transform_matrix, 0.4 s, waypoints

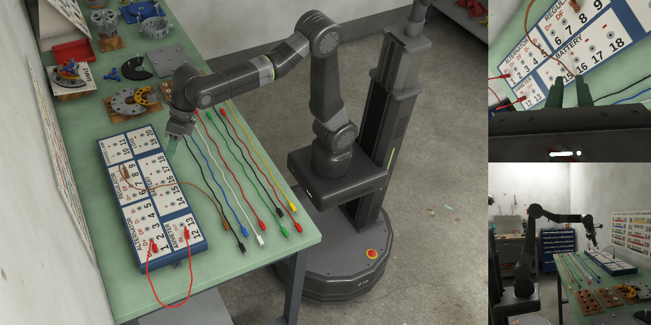R 633 4 154, 39 11 -91, -48 -82 -31, 19. Base. Camera 826 958 1146, -27 -62 -74, -91 42 -1
matrix: 0.783 -0.482 0.393 0.633 -0.562 -0.820 0.113 0.004 0.267 -0.309 -0.913 0.154; gripper: 0.019
base: 0.000 0.000 0.000

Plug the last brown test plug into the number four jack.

matrix: 0.624 -0.755 0.201 0.599 -0.774 -0.562 0.292 0.050 -0.108 -0.338 -0.935 0.157
